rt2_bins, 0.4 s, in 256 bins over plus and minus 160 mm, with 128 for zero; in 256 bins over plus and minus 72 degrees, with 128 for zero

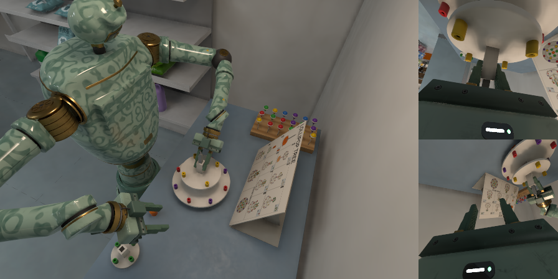R 435 -318 287, 47 53 -71, -75 66 0, 50. L 413 -31 147, -1 -73 -68, 100 1 -2, 26. Base. Camera 658 -499 892, -27 61 -74, 91 41 1

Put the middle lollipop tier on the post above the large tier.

0 128 128 128 128 128 128 139 128 128 128 128 128 129 153 128 128 128
